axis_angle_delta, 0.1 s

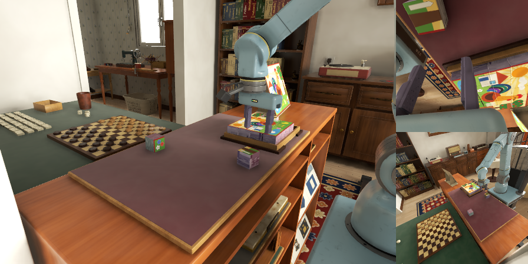R 404 30 104, 0 0 -100, 99 -14 0, 52. Base. Camera 125 609 309, 58 -74 -34, -78 -62 0

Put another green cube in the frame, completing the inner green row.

position: -0.8 3.7 -1.2; rotation: 0.28 -0.06 -0.96 1.4; gripper: 5.2
base: 0.0 0.0 0.0
